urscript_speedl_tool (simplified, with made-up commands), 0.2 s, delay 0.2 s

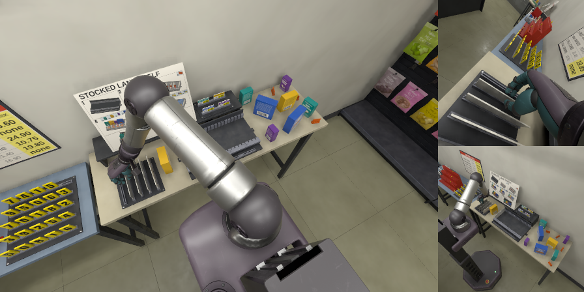R -416 859 342, 0 100 0, -90 0 -44, 13, tips 15 33 124, 24 61 125, 6 61 125, -9 40 66, -22 39 59. Base. Camera 901, 0 86 51, 100 0 0

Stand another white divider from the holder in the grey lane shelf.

speedl(in_tool([0.001, 0.000, 0.009, 0.01, 0.02, 0.00]), a=5)
rq_move(249)
set_thumb([0.000, 0.008, 0.000])
set_index([0.000, -0.013, 0.001])
set_middle([0.000, -0.019, 0.001])
set_ring([0.000, 0.000, 0.000])
set_little([0.000, 0.000, 0.000])
set_base([0.000, 0.000, 0.00])
